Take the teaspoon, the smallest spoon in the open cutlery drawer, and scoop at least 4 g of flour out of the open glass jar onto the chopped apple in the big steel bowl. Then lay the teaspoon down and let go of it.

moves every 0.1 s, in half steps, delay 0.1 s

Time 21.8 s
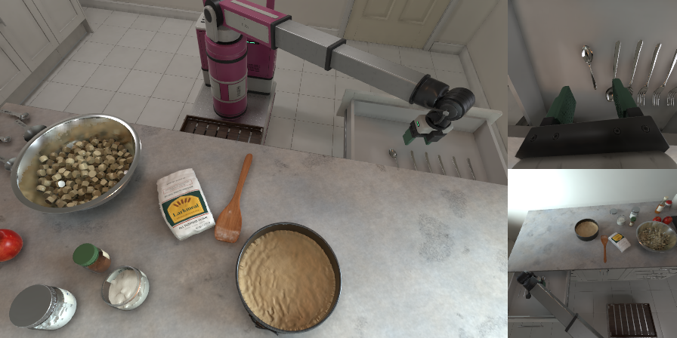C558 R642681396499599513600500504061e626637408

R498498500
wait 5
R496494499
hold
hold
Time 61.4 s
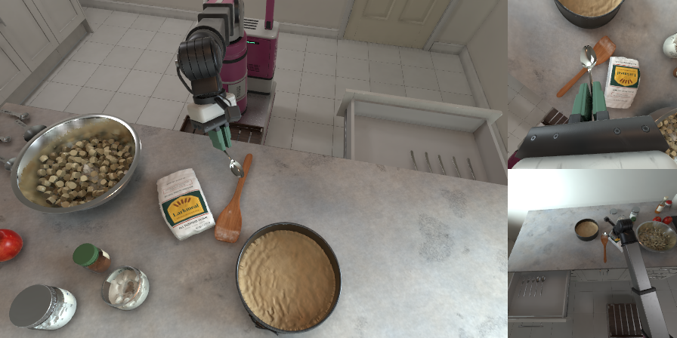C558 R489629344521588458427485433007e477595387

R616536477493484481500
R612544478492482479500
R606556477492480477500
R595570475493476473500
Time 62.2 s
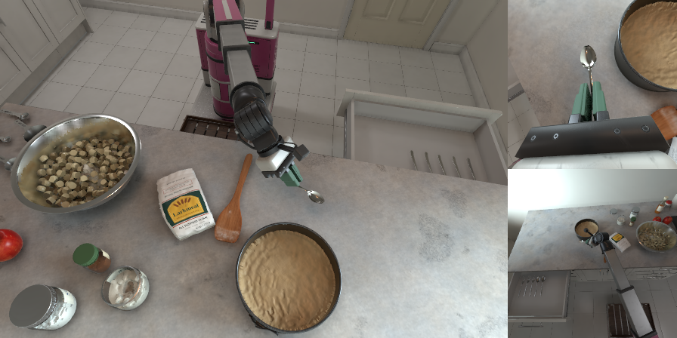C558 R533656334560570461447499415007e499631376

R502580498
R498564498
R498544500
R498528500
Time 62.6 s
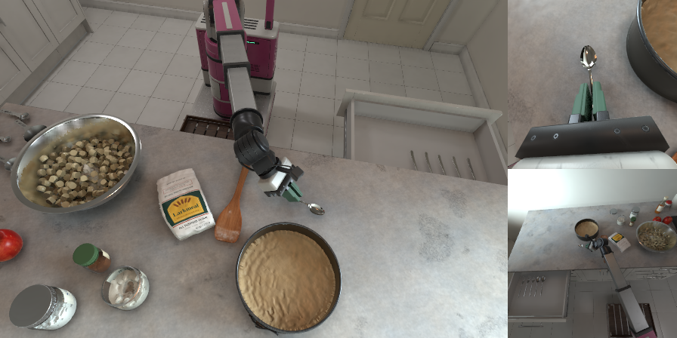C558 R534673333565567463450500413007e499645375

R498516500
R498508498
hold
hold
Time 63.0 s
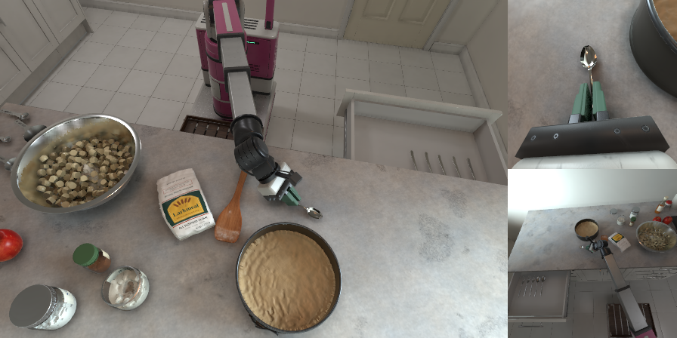C558 R534676333565567463450500413007e498647375

hold
R498500500
hold
R496500501
hold
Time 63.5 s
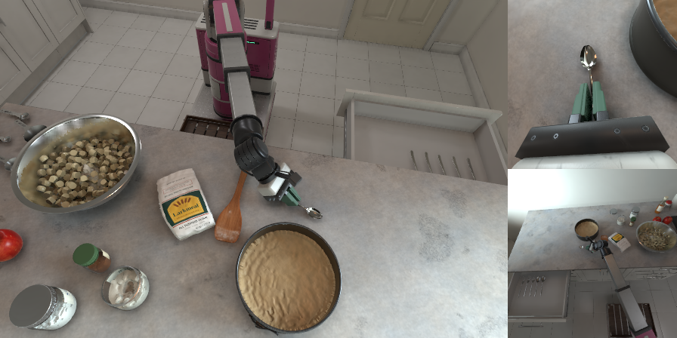C558 R534676333565567463450500413007e498647375

R496500501
hold
hold
R498500500500498500534
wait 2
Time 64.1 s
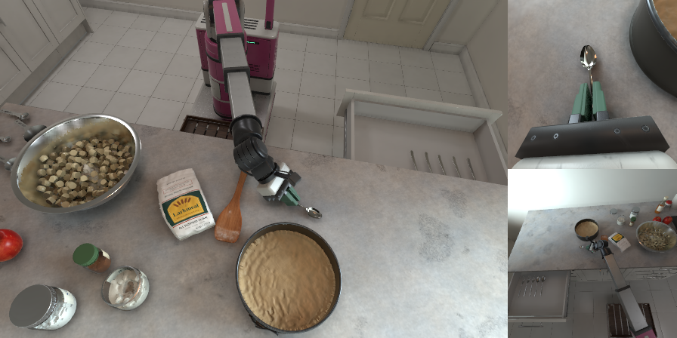C558 R534676333565567464451500413027e498647375

hold
R497498496
R498488498
R498472498500500500505
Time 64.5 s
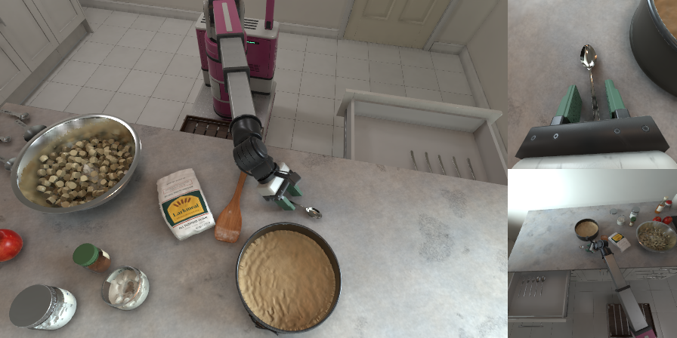C558 R533676333565567463451500413041e498646375

R494452503
R489436506500500498520
R481424509
R476416512498500498520
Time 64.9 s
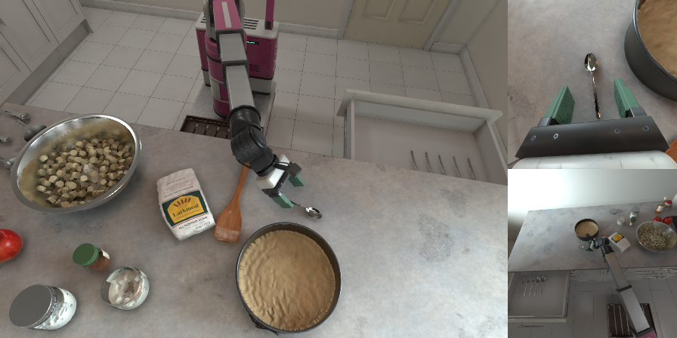C558 R532666334565566463451500413066e497639375

R472414515497500496500
R472418515499500496508
R476432512
R483450509500500498500
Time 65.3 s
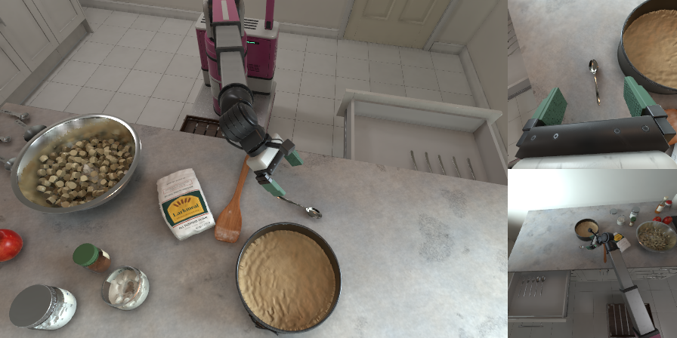C558 R526648337566565463451500413094e492625379

R491474504
hold
hold
hold
hold
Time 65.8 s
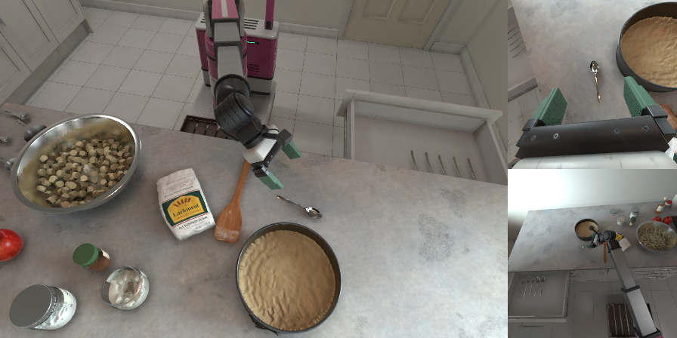C558 R525644338567564462451500413094e490619380

hold
R498496500
hold
hold
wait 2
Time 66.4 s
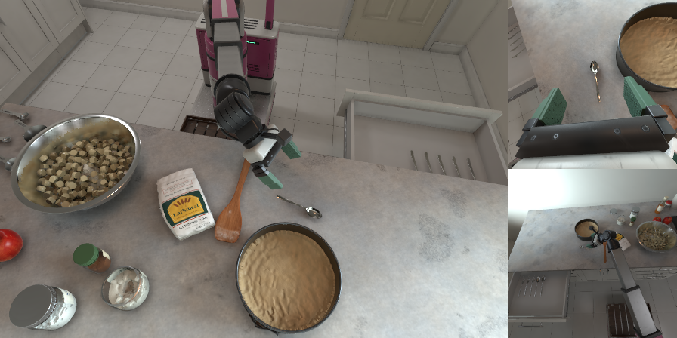C558 R525644338567564462451500413094e489619380

hold
hold
hold
hold
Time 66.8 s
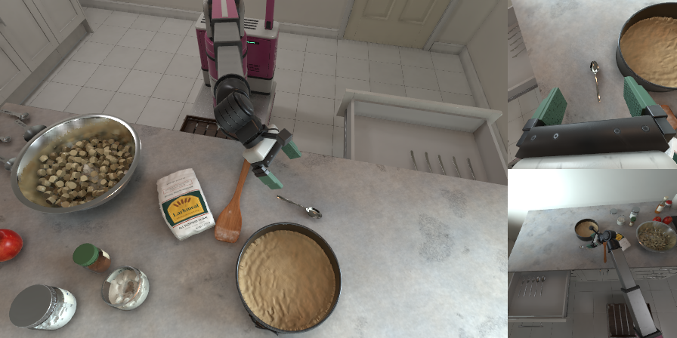C558 R525644338567564462451500413094e489619380

hold
hold
hold
hold
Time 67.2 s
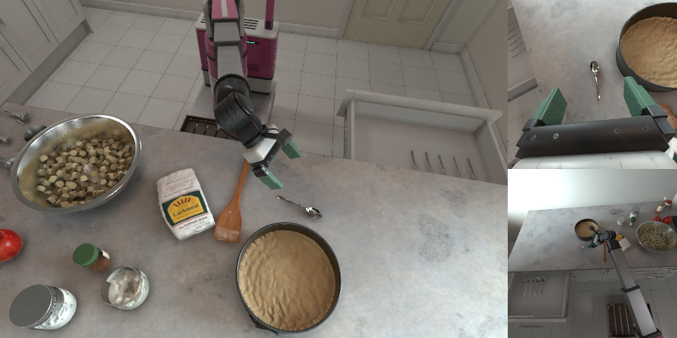C558 R525644338567564462451500413094e489619380

done
